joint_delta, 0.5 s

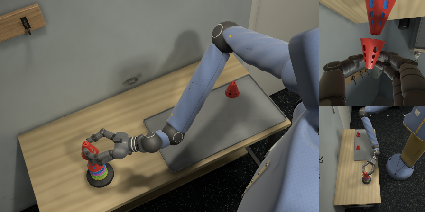R joints 65 30 -121 102 48 -38 -32, 823 64 248, 85 49 -21, -51 85 -7, 35, tips 0 -33 176, 15 30 177, -15 20 178. Torso joints 891. Base. Camera 56 487 1570, 39 -45 -80, -82 -57 -8

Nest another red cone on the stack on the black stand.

R473487493466520520497485t500508498i500493498m500493498 B500500500
